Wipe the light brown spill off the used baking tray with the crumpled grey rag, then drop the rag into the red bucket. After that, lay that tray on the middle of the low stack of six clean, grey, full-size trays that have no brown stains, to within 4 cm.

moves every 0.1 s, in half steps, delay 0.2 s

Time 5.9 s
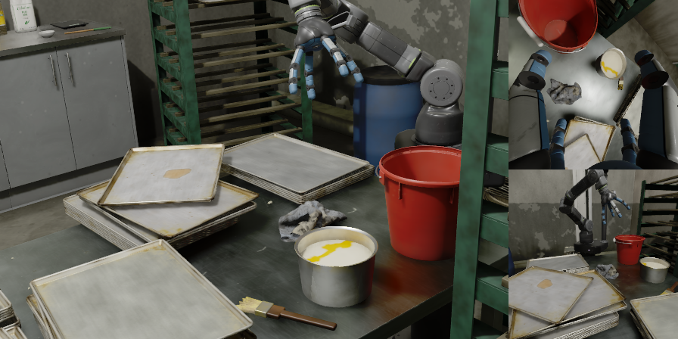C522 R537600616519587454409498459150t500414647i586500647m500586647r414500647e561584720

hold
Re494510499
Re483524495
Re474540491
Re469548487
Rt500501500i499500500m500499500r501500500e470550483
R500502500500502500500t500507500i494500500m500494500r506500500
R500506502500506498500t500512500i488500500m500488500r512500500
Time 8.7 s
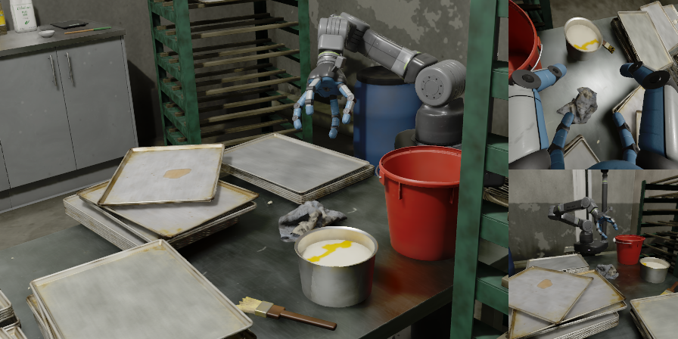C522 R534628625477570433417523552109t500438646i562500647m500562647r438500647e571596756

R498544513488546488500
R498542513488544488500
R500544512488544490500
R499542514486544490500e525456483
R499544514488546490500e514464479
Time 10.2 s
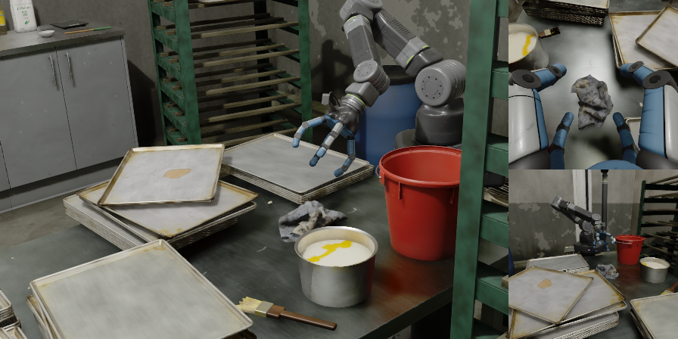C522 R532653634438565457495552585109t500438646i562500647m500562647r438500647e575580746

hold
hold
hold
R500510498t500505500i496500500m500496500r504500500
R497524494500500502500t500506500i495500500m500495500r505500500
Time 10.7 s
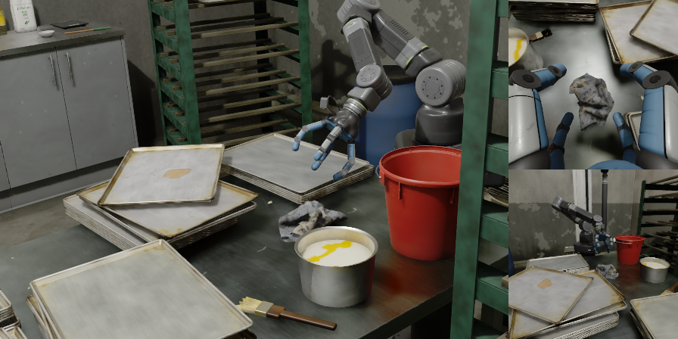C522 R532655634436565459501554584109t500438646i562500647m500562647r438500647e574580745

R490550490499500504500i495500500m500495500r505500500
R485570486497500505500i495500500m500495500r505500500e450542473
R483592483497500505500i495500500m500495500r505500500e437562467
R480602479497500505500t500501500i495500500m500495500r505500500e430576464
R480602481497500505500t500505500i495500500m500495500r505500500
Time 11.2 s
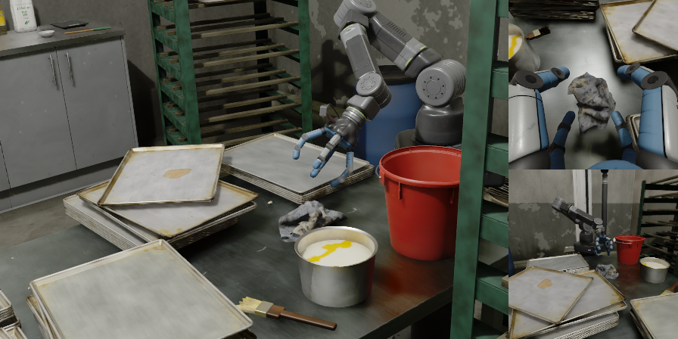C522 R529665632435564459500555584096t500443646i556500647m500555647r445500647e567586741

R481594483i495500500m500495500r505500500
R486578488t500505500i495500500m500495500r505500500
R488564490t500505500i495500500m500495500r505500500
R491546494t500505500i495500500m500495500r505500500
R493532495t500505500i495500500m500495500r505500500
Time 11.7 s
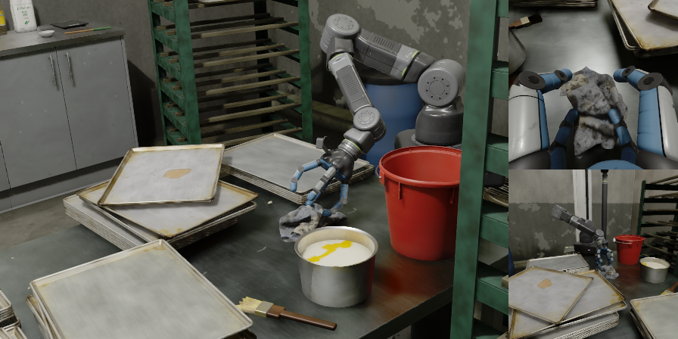C522 R526683629433562458499556583083t500450646i549500647m500548647r451500647e557600734

R496518499t500505500i495500500m500495500r505500500
R498510500t500505500i495500500m500495500r505500500
R498506500t500505500i495500500m499495500r505500500
R500506500t500505500i495500500m499495500r505500500
Rt500505500i495500500m499495500r505500500
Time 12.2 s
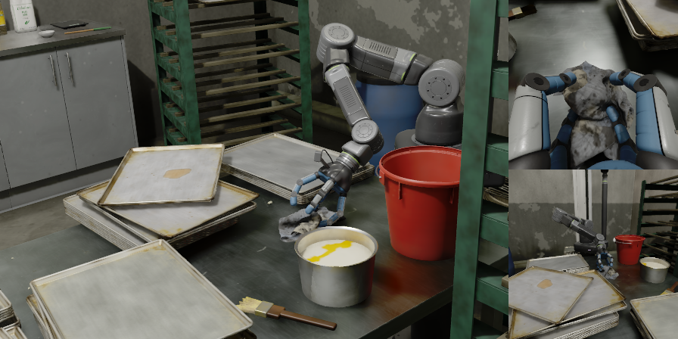C522 R525687628433562458499556583068t500457646i542500647m501541646r458500647e555603733

R500504500t500505500i495500500m499495500r505500500
R500504500t500504500i495500500m499496500r505500500
R500506498t500504500i495500500m499496500r505500500
Rt500504500i495500500m499496500r505500500
R500506498t500504500i495500500m499496500r505500500
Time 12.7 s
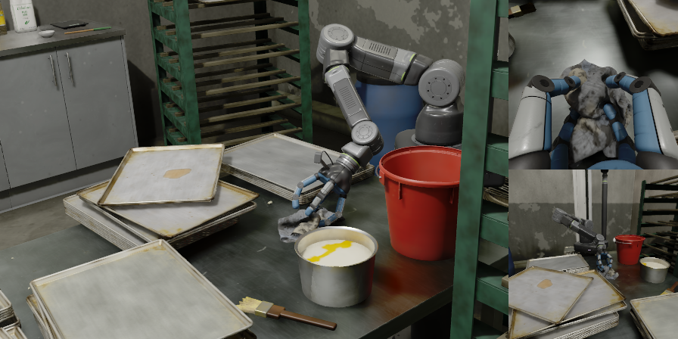C522 R525688629433562458499556583053t500464646i535500647m501534646r465500647e555603733

Rt500504500i495500500m499496500r505500500
R500506500t500504500i495500500m499496500r505500500
Rt500504500i495500500m499497501r505500500
R500506500t500504500i495500500m499497501r505500500
Rt500504501i495500500m499496501r505500500
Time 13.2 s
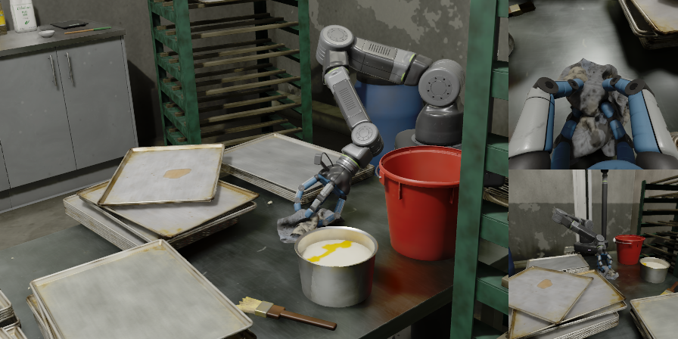C522 R525689628433562458499556583041t500470646i528500647m501527646r472500647e554604733

R500506500t500504500i495500500m499495500r505500500
Rt500505500i495500500m499495500r506501500
R500506500t500506500i494500500m499495500r506501500
Rt500505500i494500500m499495500r506501500
R498506500t500505500i494500500m499495500r506500500
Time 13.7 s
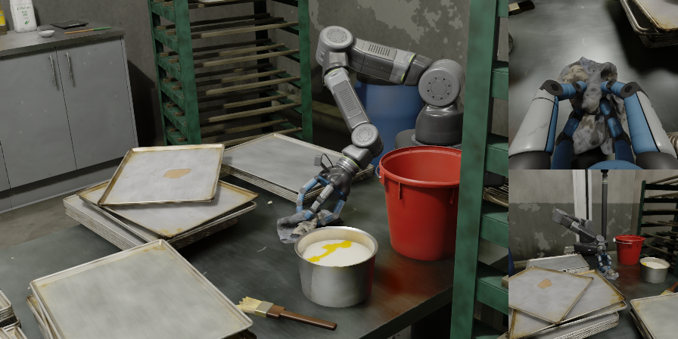C522 R525690628433562458499556583027t500477647i521500647m501520646r479499647e554605733

Rt500505500i494500500m498495500r506501500
R498506500t500505500i494500499m498495500r507501499
Rt500505500i494500499m498495500r507501499
R500504500t500505500i494500500m498494500r507501499
R500504500t500506500i495500500m498494500r507501499
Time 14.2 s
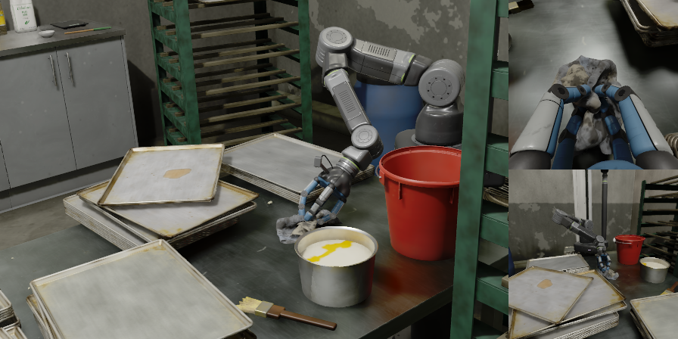C522 R525691628433562458499556583013t500485647i513500647m502514647r486499648e554606732

Rt500506499i493500499m498493499r508501498
Rt500507499i491501498m498491498r504501498
Rt500504499i494501498m498495498r506501498
Rt500517491i476501486m498476486r525501486
Rt500529480i460501468m499460469r541501469
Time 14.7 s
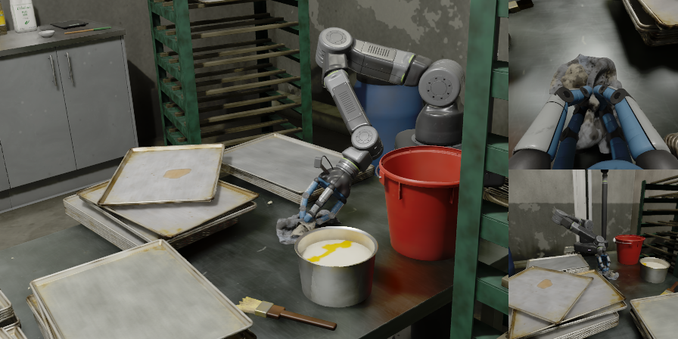C522 R525691628433562458499556583008t500488649i511499649m501512649r487499649e554606732

Rt500537470i451501452m499451453r550501453
Rt500536471i452501453r549501454
hold
Ri453500454
R500500500
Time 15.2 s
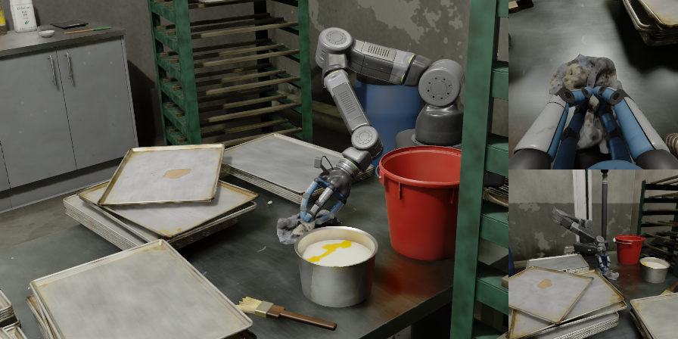C522 R525691628433562458499556583004t500490648i510500648m501510648r489499648e554606732

R500496500
R500488500
R498476500
R498458500
R498436500e523454514
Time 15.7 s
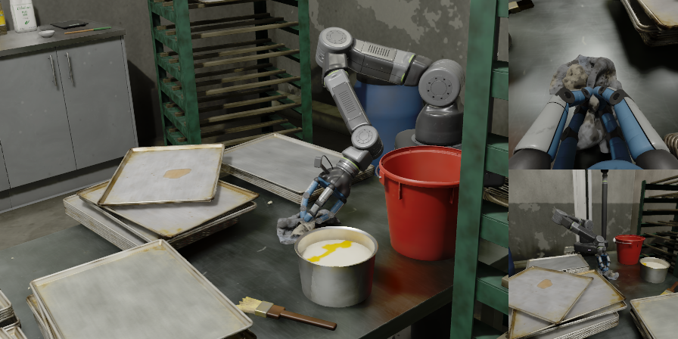C522 R525690628433562458499556583004t500490648i510500648m501510648r489499648e554604733

R500414500502500498500t500535472e533436516
R500394500e544422520
R500378500503500495500e557410520
R498368500e565408523
R492366503503500495500e570416526
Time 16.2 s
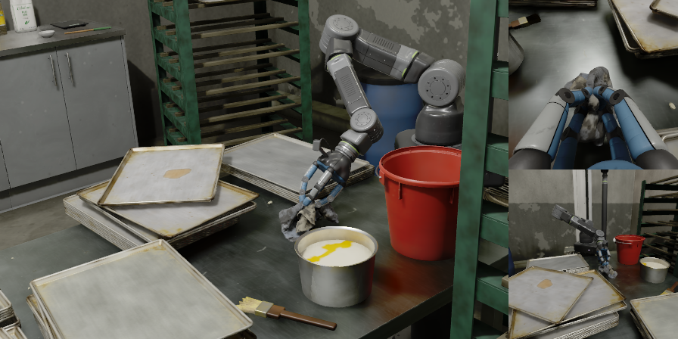C522 R525672629434563458500555583004t500490648i510500648m501510648r489499648e561591736

R483370509e569430530
R469378518e563448535
R452388529502500498500e554466539
R436398538e544484543
R421406547e532500543
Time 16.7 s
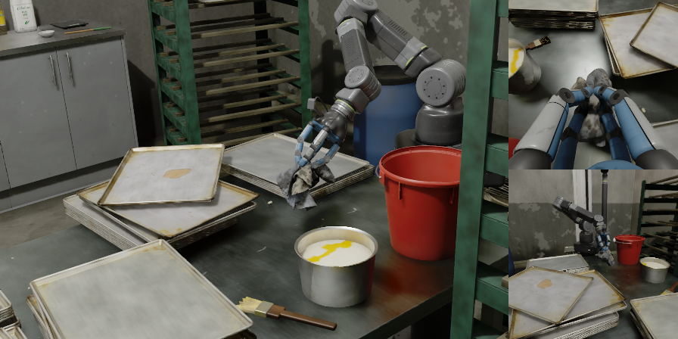C522 R520646631436565460501554584004t500490648i510500648m501510648r489499648e575578742

R410416553500502500500e519510539
R403430558500504500500
R397446562498508502500
R392464565498510502500
R388478567498514502500
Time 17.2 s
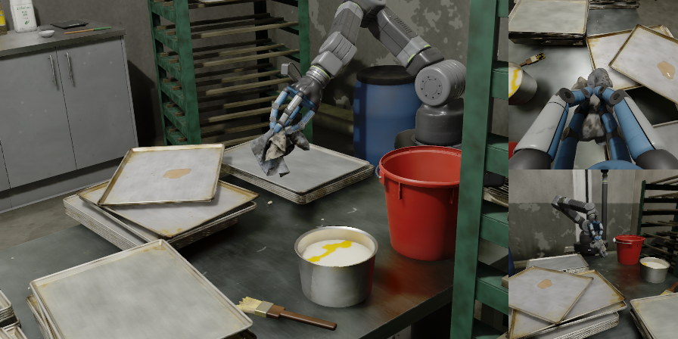C522 R505631640436566461502553585004t500490648i510500648m501510648r489499648e579579750

R385492570498518502500
R383502570499522504500e477520496
R383508570499522504500e472524491
R382510568499522504500e467528488
R383510570499522504500m499453455e467528484
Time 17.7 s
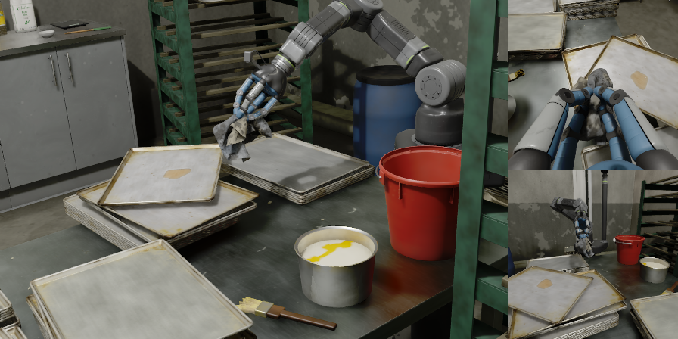C522 R481627654430564467511555583004t500490648i510500648m501510648r489499648e576583750

R388516567499522504500e464530482
R396528564501520504500
R410542553500516502500
R425560544500512502500
R441578535
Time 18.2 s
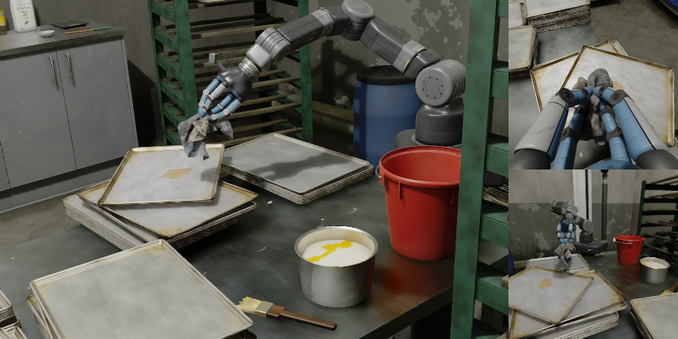C522 R457631668425562478522555580004t500490648i509500648m501510648r489499648e568589747

R454598529
R465608521500502502500e474554503
R471612518e474556503
R476606515e476556502
R480592512
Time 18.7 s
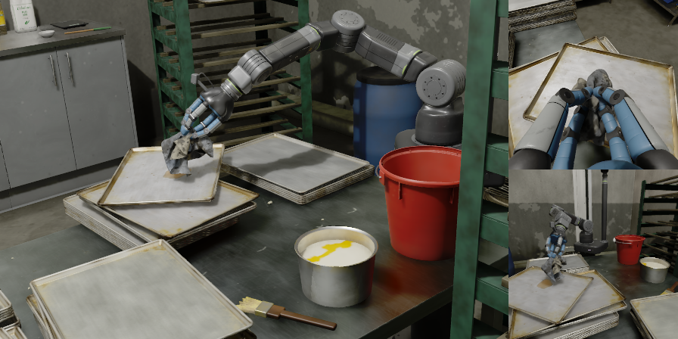C522 R446651675423562481525555579004t500490648i509500648m501510648r489499648e562599746

R483574509
R487552506
R492532503
R496518503
hold
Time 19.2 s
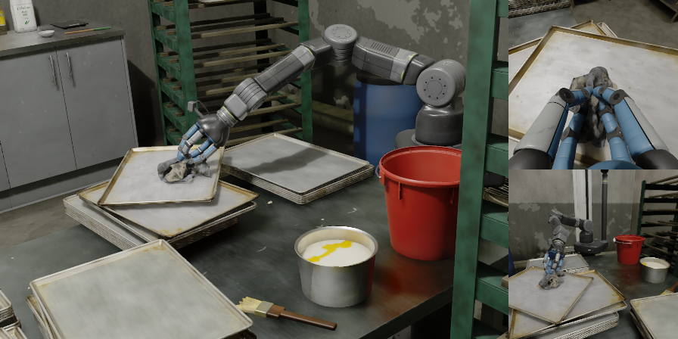C522 R442665677423561481525556579004t500490648i509500648m501510648r489499648e559607746

hold
hold
hold
hold
R500502500
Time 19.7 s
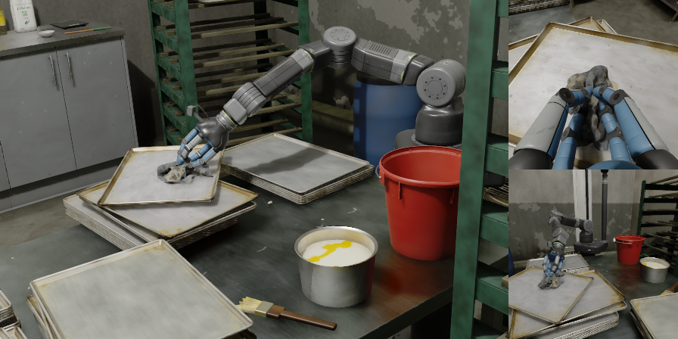C522 R442666677423561481525556579004t500490648i509500648m501510648r489499648e559607746

R500506500
R500510500
R500512500
R500514500
R500514500
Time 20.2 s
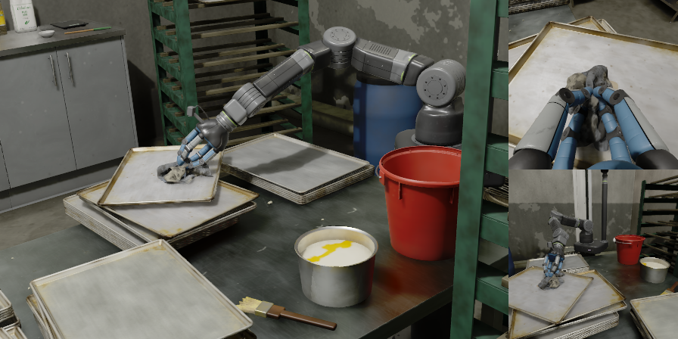C522 R442667677423561481525556579004t500490648i509500648m501510648r489499648e559608746

R500516500
R500516500
R500518500
R500498500
hold
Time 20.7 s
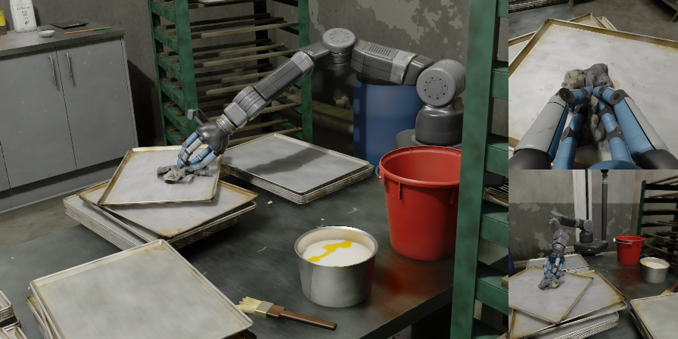C522 R442670677423561481525556579004t500490648i509500648m501510648r489499648e559609746

hold
hold
hold
hold
R501500506
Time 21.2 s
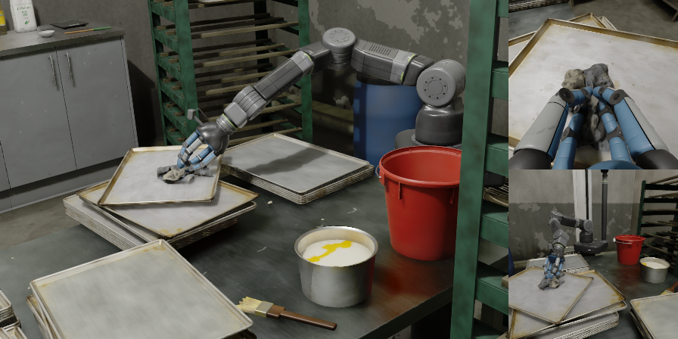C522 R442669677423561481525556579004t500490648i509500648m501510648r489499648e559608746

R502502512
R501502526
R497502539
R483502552
R469502554
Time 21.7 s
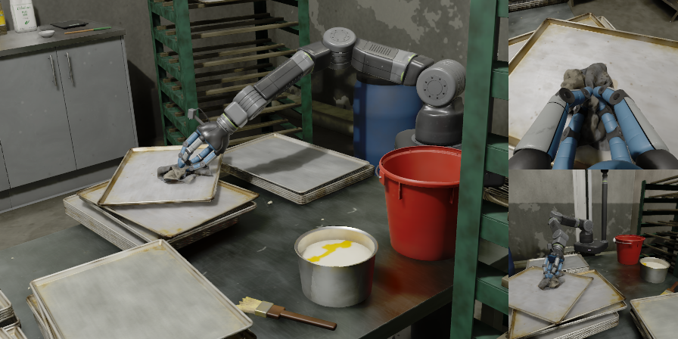C522 R442669680423561481525556579004t500490648i509500648m501510648r489499648e560608747

R451502542
R440502517
R439502487
R448502463
R471500444e473522452
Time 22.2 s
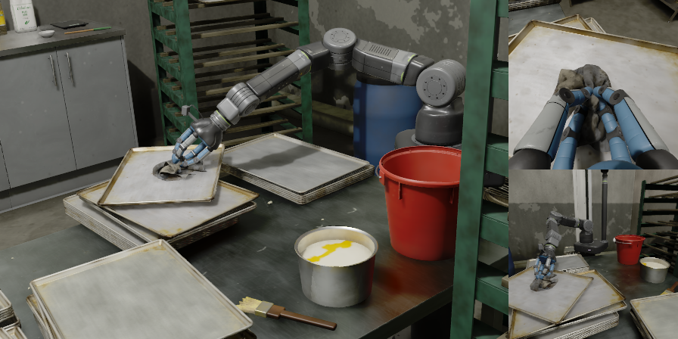C522 R434669688423561481525556579004t500490648i509500648m501510648r489499648e558611745

R497500438
R526500444
R547500459
R561500487
R561500513
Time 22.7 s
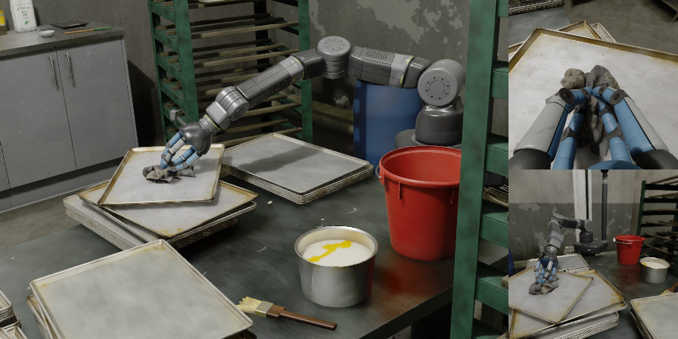C522 R432669677423561481525555579004t500490648i509500648m501510648r489499648e555611739

R548502540
R527502556
R495502564
R470500558
R450500536
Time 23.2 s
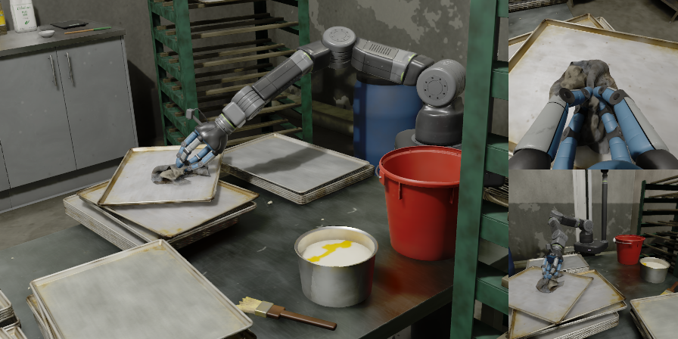C522 R441669683423561481525556579004t500490648i509500648m501510648r489499648e560607748

R439500511
R441500480
R452500458e466532447
R477496441
R501488437
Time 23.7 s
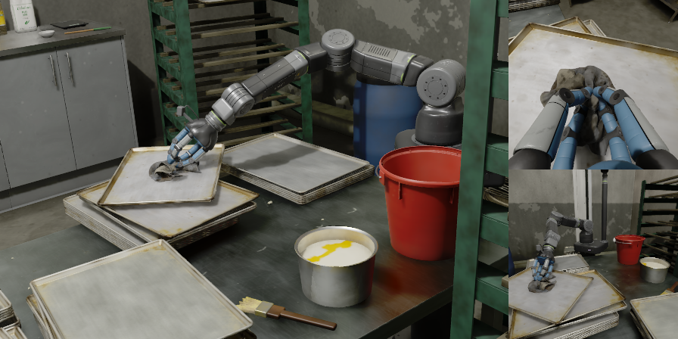C522 R430669685423561481525556579004t500490648i509500648m501510648r489499648e556611742

R524466443
R539444456
R549418469
R553400476
R554392474498498500500
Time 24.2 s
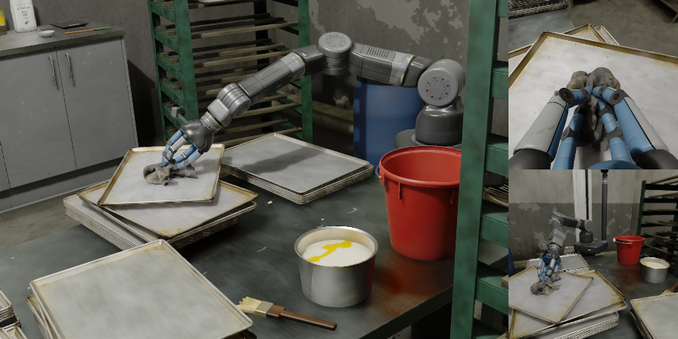C522 R434662674423561481525556579004t500490648i509500648m501510648r489499648e556606738

R554392464498494500500e531442515
R556396449498488502500
R555400435498484502500
R555402425499482504500
R555404421499480504500
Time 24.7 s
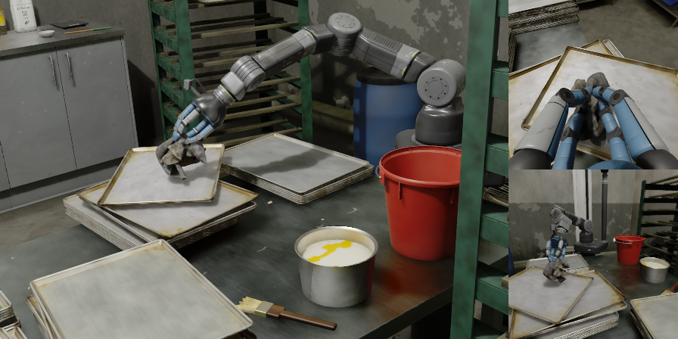C522 R445642668423560478521557580004t500490648i509500648m501510648r489499648e562594741

R553412423499482504500
R548422430498482502500
R539442444498486502500
R527460460
R516478479
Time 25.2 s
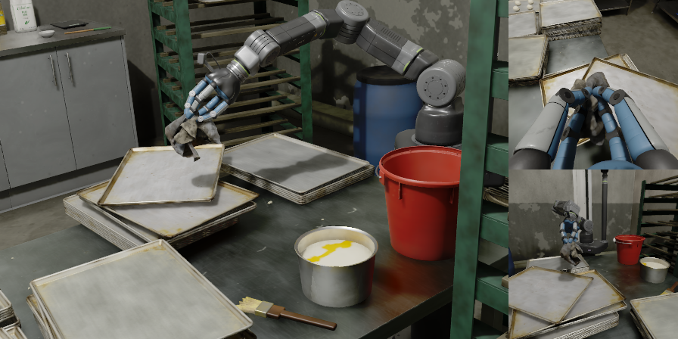C522 R456624652425558467509558581004t500490648i509500648m501510648r489499648e566586739

R508490488498498500500
hold
hold
hold
hold
